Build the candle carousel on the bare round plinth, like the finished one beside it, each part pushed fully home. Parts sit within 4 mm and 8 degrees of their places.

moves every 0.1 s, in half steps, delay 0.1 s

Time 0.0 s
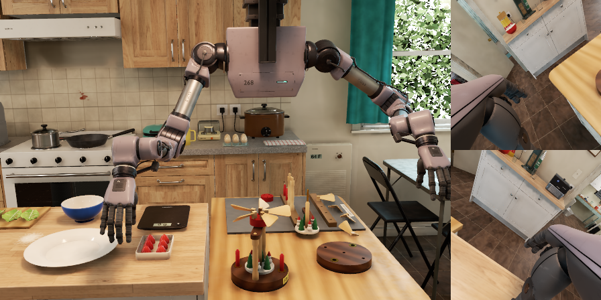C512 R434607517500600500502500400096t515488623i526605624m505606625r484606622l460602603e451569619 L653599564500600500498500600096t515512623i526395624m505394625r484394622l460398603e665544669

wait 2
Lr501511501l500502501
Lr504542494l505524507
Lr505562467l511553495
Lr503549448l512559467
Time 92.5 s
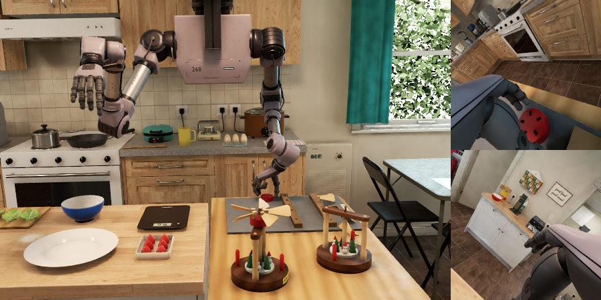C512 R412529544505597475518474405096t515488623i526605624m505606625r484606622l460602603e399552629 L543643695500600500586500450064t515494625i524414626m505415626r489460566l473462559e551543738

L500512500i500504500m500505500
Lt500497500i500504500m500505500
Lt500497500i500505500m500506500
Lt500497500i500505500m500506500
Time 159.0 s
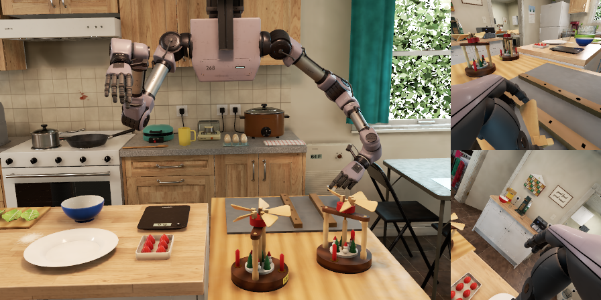C512 R423529583505597475518474405096t515488623i526605624m505606625r484606622l460602603e411552668 L609627668448583519551512586048t515496624i524411626m505456567r488459560l473462554e625535729

L480446405479526490500
L478446408477524488500
L474446408475522488500
L474446410473518488500
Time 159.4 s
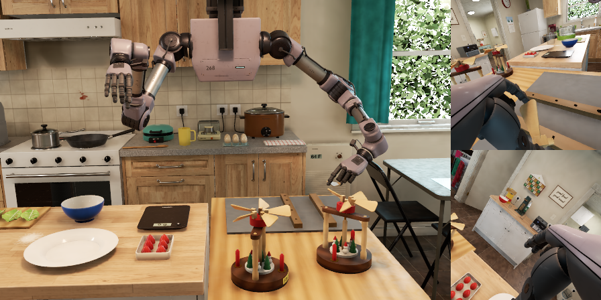C512 R423529583505597475518474405096t515488623i526605624m505606625r484606622l460602603e411552668 L605616648459590514567519572048t515496625i524411626m505456567r488459560l473462554e625536721

L472448410471516488500
L470452412469516489500
L470454408467514489500
L474458404467514487500
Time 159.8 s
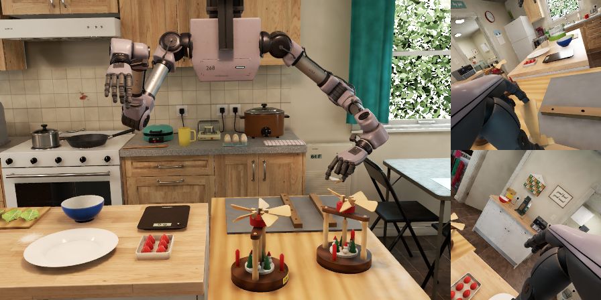C512 R423529583505597475518474405096t515488623i526605624m505606625r484606622l460602603e411552668 L600606629467595500577527558048t515496625i524411626m505456567r488459560l473462554e623540714

L479464399469516485500
L479468399471516486500
L477470400471516486500t500494500
L474468402469516487500
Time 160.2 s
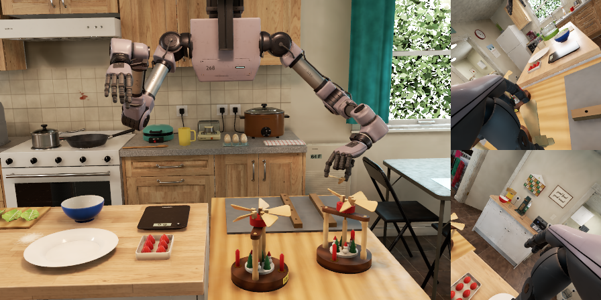C512 R423529583505597475518474405096t515488623i526605624m505606625r484606622l460602603e411552668 L596598608476595482585530542048t515496625i524411626m505456567r488459560l473462554e614548700

L468466404469516487500
L466462407469514487500
L462462409469514487500
L462462409469512485500
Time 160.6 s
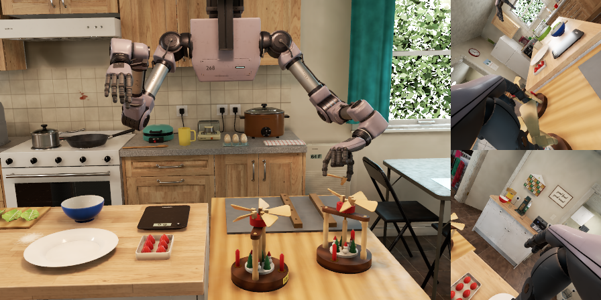C512 R423529583505597475518474405096t515488623i526605624m505606625r484606622l460602603e411552668 L590591587481591463592529526048t515496624i524411626m505456567r488459560l473462554e603552685

L460466407468508483500
L458478403468506481500
L458496405472504478500
L461524415480502474500
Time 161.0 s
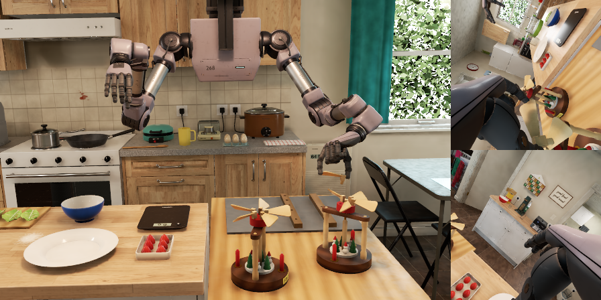C512 R423529583505597475518474405096t515488623i526605624m505606625r484606622l460602603e411552668 L582585567489583445597522514048t515496624i524411626m505456567r488459560l473462554e590552670

L468548432488498473500
L481552461494498480500
L493542489
L502524502
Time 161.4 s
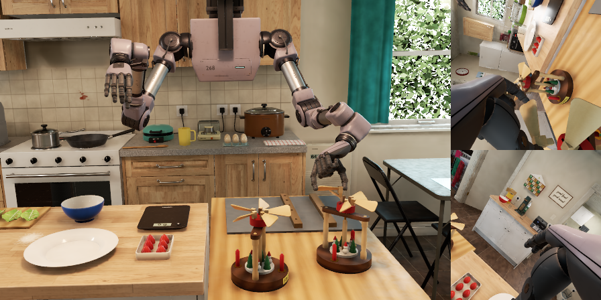C512 R423529583505597475518474405096t515488623i526605624m505606625r484606622l460602603e411552668 L576593554501579439599508512048t515496624i524411626m505456567r488459560l473462554e580551662

hold
hold
hold
L502500500500502502500
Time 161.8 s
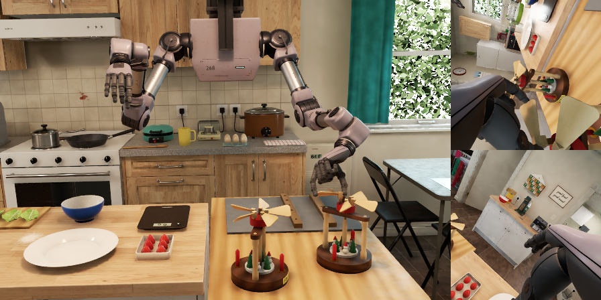C512 R423529583505597475518474405096t515488623i526605624m505606625r484606622l460602603e411552668 L576595555502579439599507513048t515496624i524411626m505456567r488459559l473462554e579551662

L502502500502504502500
L502502500502504502500
L500504500
L500506500
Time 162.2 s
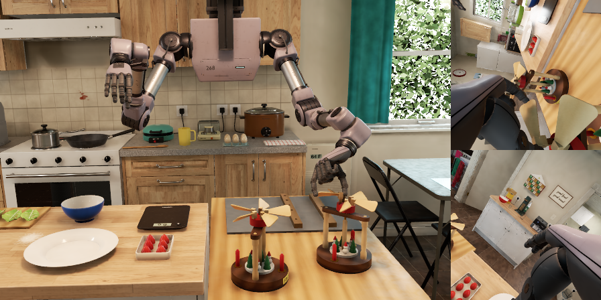C512 R423529583505597475518474405096t515488623i526605624m505606625r484606622l460602603e411552668 L577595555500579439599509511048t515496624i524411626m505456567r488459559l473462554e580550661

L500508500
L500508500
L500506500
L500504500
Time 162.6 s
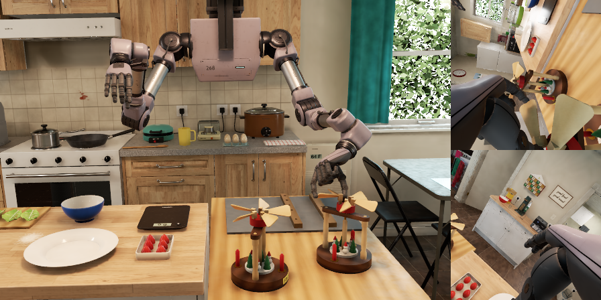C512 R423529583505597475518474405096t515488623i526605624m505606625r484606622l460602603e411552668 L577597555500579439599509511048t515496624i524411626m505456567r488459560l473462554e580550661

hold
hold
hold
L500504502500502498500
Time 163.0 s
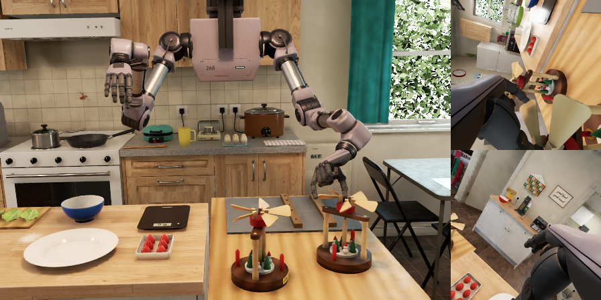C512 R423529583505597475518474405096t515488623i526605624m505606625r484606622l460602603e411552668 L577597555500579439599509511048t515496624i524411626m505456567r488459559l473462554e580550661

L498508502500504498500
L498510504500506498500
L498508504500508496500
L500508504500508496500
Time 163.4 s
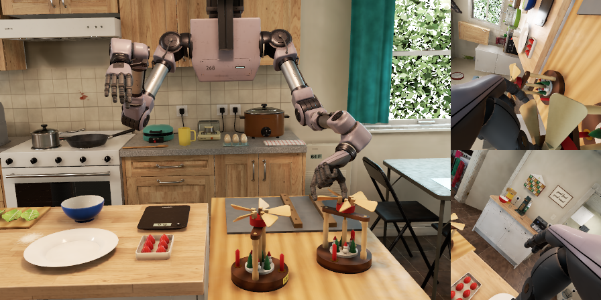C512 R423529583505597475518474405096t515488623i526605624m505606625r484606622l460602603e411552668 L576599556499579439600507507048t515496624i524410626m505456567r488459559l473462554e580549660

L498508502500506496500
hold
hold
hold
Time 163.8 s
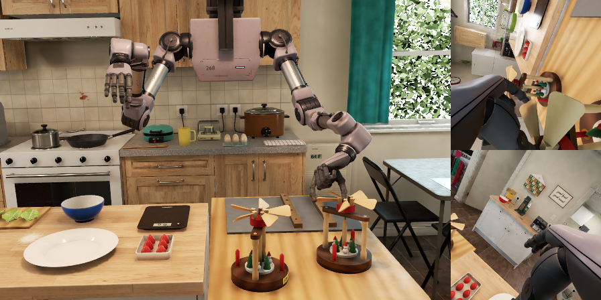C512 R423529583505597475518474405096t515488623i526605624m505606625r484606622l460602603e411552668 L576600556499579439600505504048t514496624i524411626m505456567r488459559l473462554e579549660

L500502500t501497500i500503500
Lt501500500i500501500
Lt500501500i500499500
hold
Lt500501500i500499500
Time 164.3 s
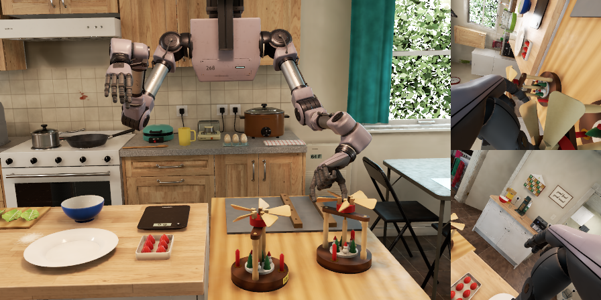C512 R423529583505597475518474405096t515488623i526605624m505606625r484606622l460602603e411552668 L576600556499579439600505504050t514497624i524409626m505456567r488459560l473462554e579549660

Lt500501500i500499500
Lt500502500i500498500
Li500499500
Lt500502500m500500502r500501502l500500502
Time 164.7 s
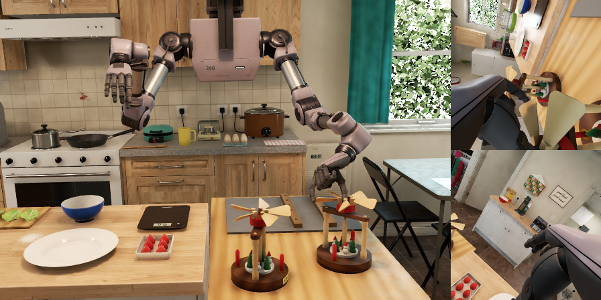C512 R423529583505597475518474405096t515488623i526605624m505606625r484606622l460602603e411552668 L576600556499579439600505504052t514499624i525408626m505456567r488459559l473462554e579549660

Lt501502500m500501504r500501504l500501503
L500496502i500499500m500501505r500501505l500501504
L500488504m500500504r500500504
L501474508m500500503
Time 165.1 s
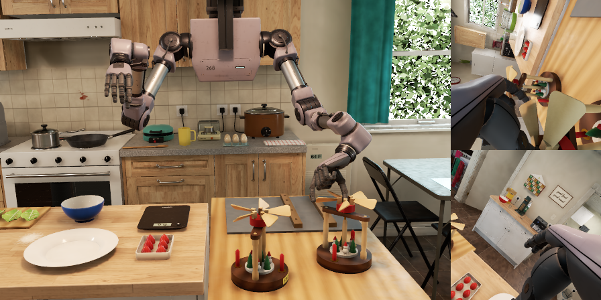C512 R423529583505597475518474405096t515488623i526605624m505606625r484606622l460602603e411552668 L576600556499579439600505504054t515501624i525407626m505457572r489460564l473462558e580549660

L501460512l500500501
L499454534r500500501
L494456569
L488460597
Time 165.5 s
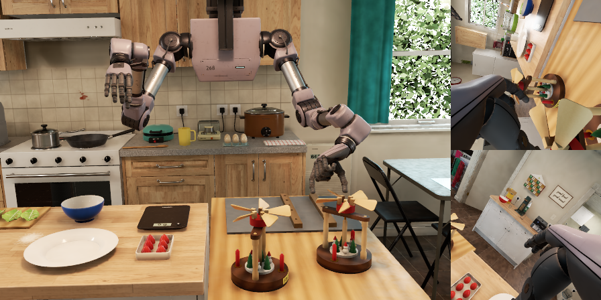C512 R423529582505597475518474405096t515488623i526605624m505606625r484606622l460602603e411552668 L576591561499579439600505504054t515501624i525407626m505457574r489460566l473463559e583555669

L485462606
L487462603
L487462605
L489470583
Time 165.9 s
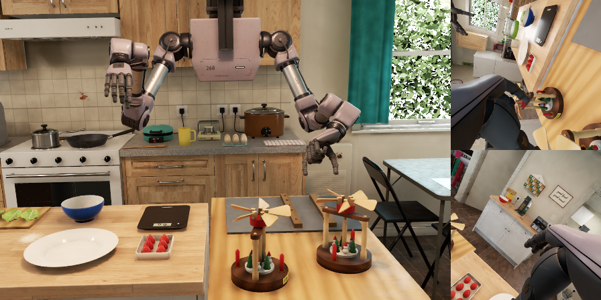C512 R423529583505597475518474405096t515488623i526605624m505606625r484606622l460602603e411552668 L573583582499579439600504504054t515501624i525407626m505457574r489460566l473463559e591561691

L494484545
hold
hold
hold
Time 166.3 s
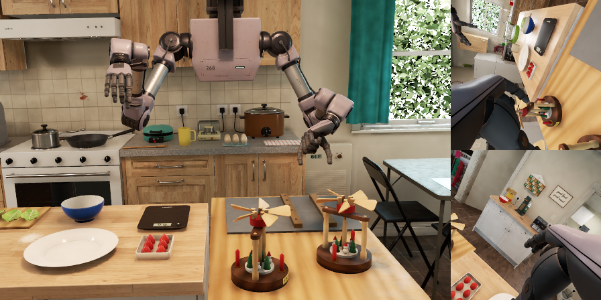C512 R423529583505597475518474405096t515488623i526605624m505606625r484606622l460602603e411552668 L572580591499579439600505504054t515501624i525407626m505457574r489460566l473463559e594560696

hold
L513504489508488501500t500496500i500502500
L524508480518474502500t500495500i500503500
L530508473522468504500t500495500i500503500
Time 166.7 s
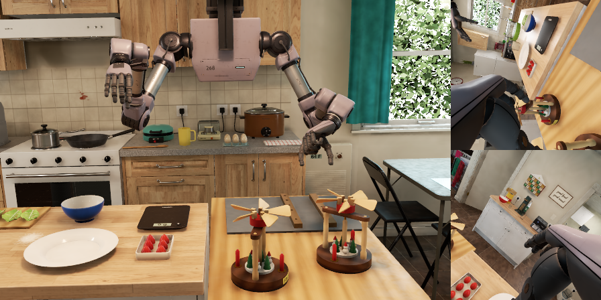C512 R423529583505597475518474405096t515488623i526605624m505606625r484606622l460602603e411552668 L575581589503583444599505513050t515498624i525408626m505457574r489460566l473463559e593560694

L530510475524466504500t500495500i500503500
L534510475522466504500t500495500i500503500
L532510475522466504500t500495500i500503500
L532510475523468506500t500496500i500503500
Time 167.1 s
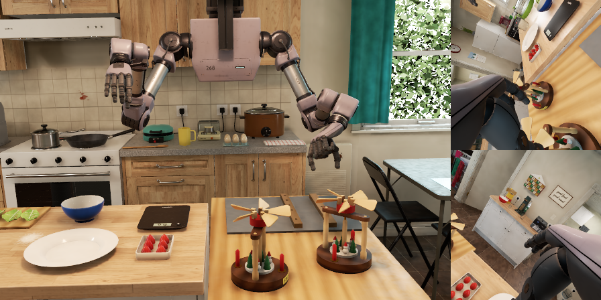C512 R423529583505597475518474405096t515488623i526605624m505606625r484606622l460602603e411552668 L582584584511591460593505537042t515492624i524412626m505457574r489460566l473463559e590560687

L532510475521468506500t500496500i500504500
L536510475521468508500
L534510475521468510500t500497500i500504500
L534510475519468510500i500504500
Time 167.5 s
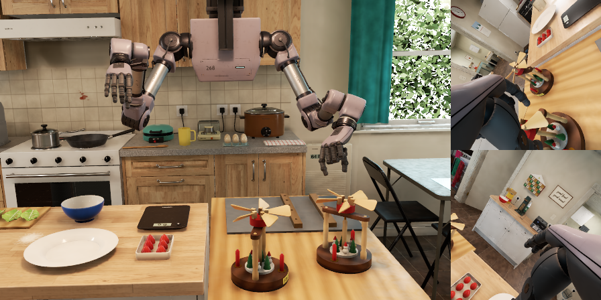C512 R423529583505597475518474405096t515488623i526605624m505606625r484606622l460602603e411552668 L589586580512597478582503558036t515488624i524416626m505457574r489460566l473463559e590557679

L534510475517468511500t500498500i500504500
L536512475517466513500t500498500i500505500
L534512477515468515500t500497500i500505500
L534518477515468515500t500497500i500505500
